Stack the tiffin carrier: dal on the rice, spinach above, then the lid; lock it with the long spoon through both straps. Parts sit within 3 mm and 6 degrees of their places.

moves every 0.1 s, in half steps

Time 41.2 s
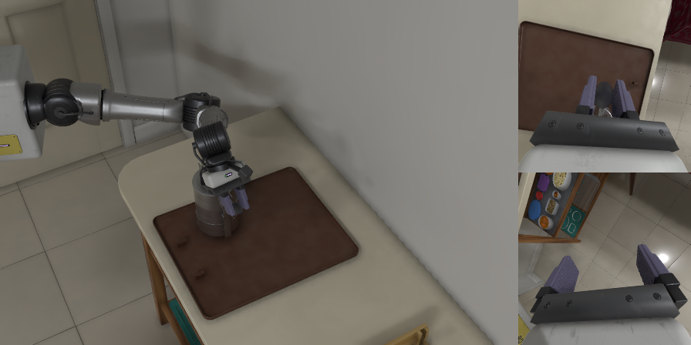C545 R328790467555583494468514406094e236794490 L487792514532582453414505450027e459795606

L497506518
L500504512500496500500
L501502506
hold
hold
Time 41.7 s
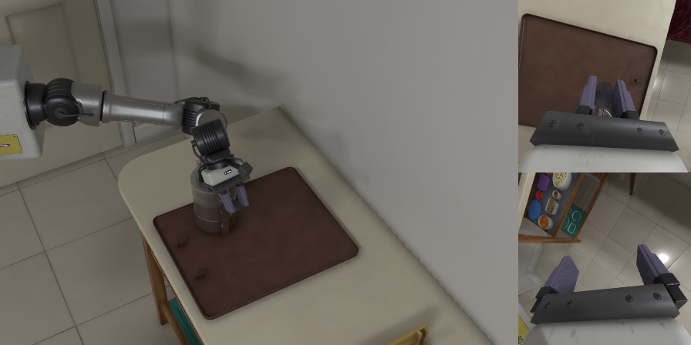C545 R328790467555583494468514406094e236794490 L487793517533583454415505448027e458798606

L499502503
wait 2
L503500498
L504500495
L502498492500504500500
L500498488500506500500
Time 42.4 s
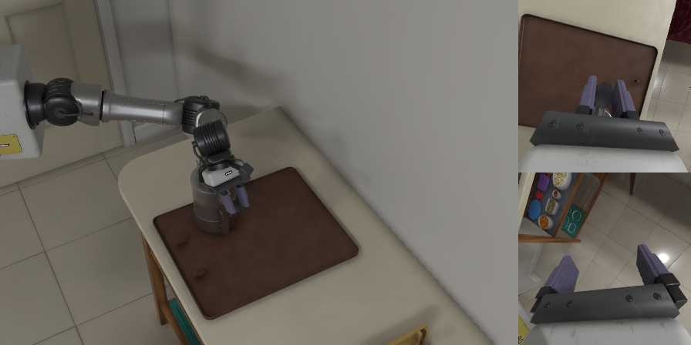C545 R328790467555583494468514406094e236794490 L487793516533583454415505448027e459797606

L498498489498508501500
L495500491498510501500
L493500495498510501500
L495500496500508500500
L497500495501506502500
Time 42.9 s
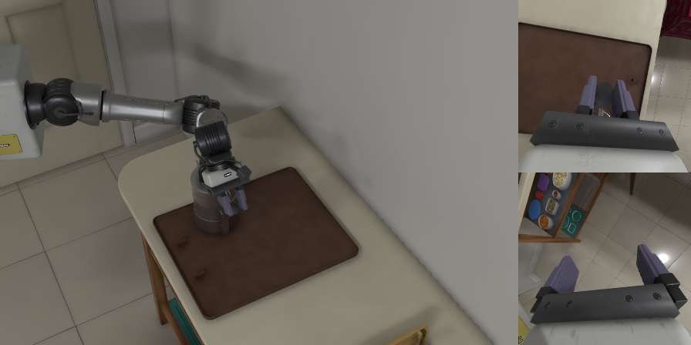C545 R328790467555583494468514406094e236794490 L486793514529582451411504455027e459796606

hold
hold
hold
hold
L496500505
L494500510
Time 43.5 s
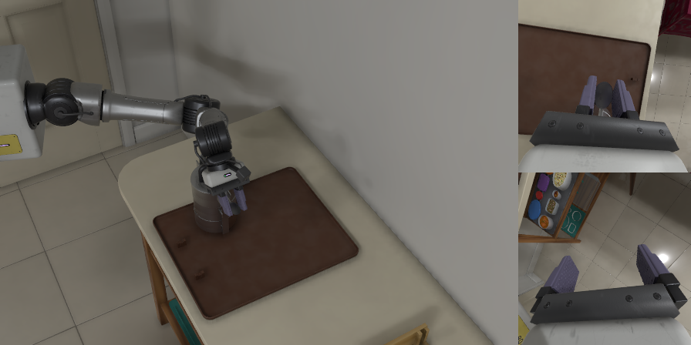C545 R328790467555583494468514406094e236794490 L486793514527583451410504456027e459796606

L493500516
L491500517
L489500520
L490500522
L495502519
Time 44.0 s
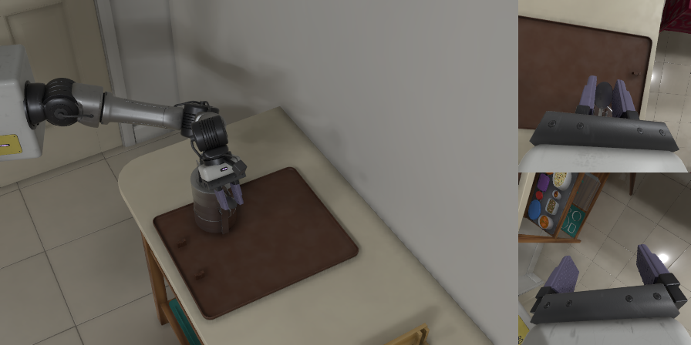C545 R328790467555583494468514406094e236794490 L483793519527583451410504456027e457802607

L498502513500498500500
L502502508
L503504505497498499500
hold
L501502502500500500500
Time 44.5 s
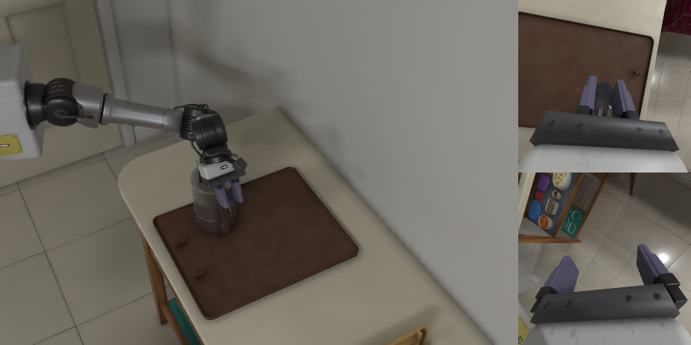C545 R328790467555583494468514406094e236794490 L484793521528582451411503454027e457805607

hold
hold
L501502502500500500521
hold
hold
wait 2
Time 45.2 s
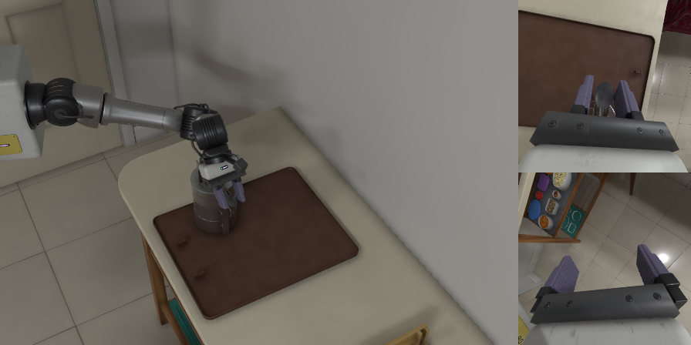C545 R328790467555583494468514406094e236794490 L484794521528583451411503454040e457805607

hold
L499498498
hold
L500494500
L500486500
